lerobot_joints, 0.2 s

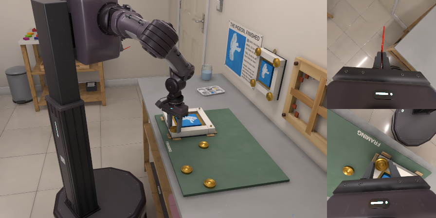R joints 78 107 -122 130 -52 -23 -81, 199 -386 61, 0 0 -100, -9 100 0, 40. L joints -30 98 16 126 -58 -21 135, 439 363 197, 41 8 -91, 18 -98 0, 3. Torso joints 762. Base. Camera -546 -1147 725, 59 66 -47, 75 -66 1
{"right_j1.pos": 77.9, "right_j2.pos": 107.2, "right_j3.pos": -121.6, "right_j4.pos": 129.8, "right_j5.pos": -52.0, "right_j6.pos": -23.0, "right_j7.pos": -81.4, "right_grip.pos": 36, "left_j1.pos": -29.6, "left_j2.pos": 98.0, "left_j3.pos": 16.2, "left_j4.pos": 125.9, "left_j5.pos": -57.6, "left_j6.pos": -20.8, "left_j7.pos": 135.4, "left_grip.pos": 3, "t1.pos": 761.7, "forward.pos": 0.0, "left.pos": 0.0, "turn_left.pos": 0.0}

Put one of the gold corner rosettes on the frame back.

{"right_j1.pos": 77.7, "right_j2.pos": 106.9, "right_j3.pos": -122.0, "right_j4.pos": 129.6, "right_j5.pos": -51.3, "right_j6.pos": -23.1, "right_j7.pos": -81.6, "right_grip.pos": 28, "left_j1.pos": -29.7, "left_j2.pos": 98.4, "left_j3.pos": 16.3, "left_j4.pos": 125.9, "left_j5.pos": -57.5, "left_j6.pos": -20.6, "left_j7.pos": 135.7, "left_grip.pos": 0, "t1.pos": 761.0, "forward.pos": 0.0, "left.pos": 0.0, "turn_left.pos": 0.0}
